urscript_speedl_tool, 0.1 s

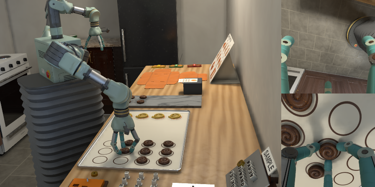R -109 632 1243, -1 100 0, -96 -1 28, 40, tips 0 -28 146, 24 14 146, -24 14 147. L -342 404 2404, 0 100 0, 53 0 -85, 142, tips 0 82 147, 71 -41 147, -71 -41 147. Base. Camera 651, -2 31 95, 100 7 0

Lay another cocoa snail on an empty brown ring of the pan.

speedl(in_tool([0.000, 0.000, 0.000, 0.00, 0.00, 0.00]), a=5) # right
rq_move(183) # right
set_thumb([0.000, -0.019, -0.001]) # right
set_index([0.021, 0.011, 0.001]) # right
set_middle([-0.020, 0.010, 0.000]) # right
speedl(in_tool([0.000, 0.000, 0.000, 0.00, 0.00, 0.00]), a=5) # left
rq_move(0) # left
set_thumb([0.000, 0.000, 0.000]) # left
set_index([0.000, 0.000, 0.000]) # left
set_middle([0.000, 0.000, 0.000]) # left
set_base([0.000, 0.000, 0.00])
